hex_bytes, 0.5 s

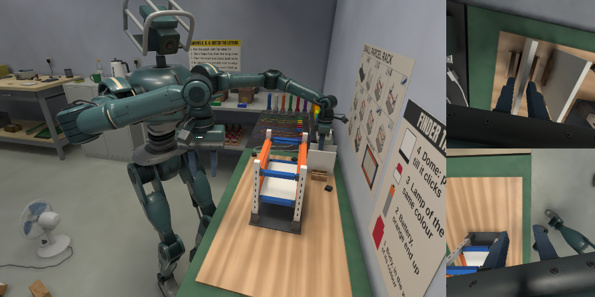R -58 340 552, 0 100 0, -100 0 8, 41. L 445 528 1059, 0 100 0, -31 0 -95, 21. Base. Camera 645, -1 45 89, 100 3 0

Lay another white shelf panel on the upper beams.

800800800800800800A0380080180A7FE81B800FFF800800800
